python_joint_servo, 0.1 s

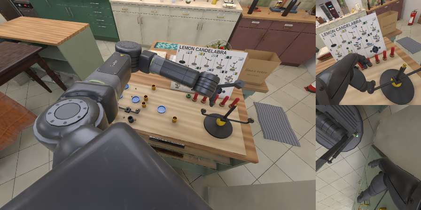R joints -32 12 0 115 0 -106 0, 38 -296 735, -86 -17 -48, 50 -9 -86, 96, tips 15 -12 123, 24 105 124, 6 106 125, -10 40 66, -21 39 60. L joints 80 41 -92 115 38 -79 117, 497 116 1013, 18 -31 -93, -87 -49 0, 47, tips 15 -16 124, 24 -78 125, 6 -78 125, -10 -41 64, -22 -40 58. Torso joints 381. Base. Head 44 53. Camera 43 52 1465, 43 42 -80, 69 -72 0
right.servo_j([-0.555, 0.203, 0.002, 2.007, 0.008, -1.855, 0.004])
right.gripper.move(0.096)
right.move_thumb(0.015, -0.012, 0.123)
right.move_index(0.024, 0.105, 0.124)
right.move_middle(0.006, 0.106, 0.125)
right.move_ring(-0.010, 0.040, 0.066)
right.move_little(-0.021, 0.039, 0.060)
left.servo_j([1.397, 0.712, -1.603, 2.007, 0.661, -1.384, 2.038])
left.gripper.move(0.047)
left.move_thumb(0.015, -0.016, 0.124)
left.move_index(0.024, -0.078, 0.125)
left.move_middle(0.006, -0.078, 0.125)
left.move_ring(-0.010, -0.041, 0.064)
left.move_little(-0.022, -0.040, 0.058)
torso.move(0.381)
base.move(0.000, 0.000, 0.000)
head.move(0.767, 0.928)

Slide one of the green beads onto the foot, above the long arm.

right.servo_j([-0.555, 0.203, 0.001, 2.006, 0.007, -1.854, 0.004])
right.move_index(0.023, 0.106, 0.124)
right.move_little(-0.022, 0.039, 0.061)
left.servo_j([1.413, 0.836, -1.572, 1.972, 0.717, -1.284, 1.907])
left.move_ring(-0.010, -0.041, 0.065)
left.move_little(-0.022, -0.040, 0.059)
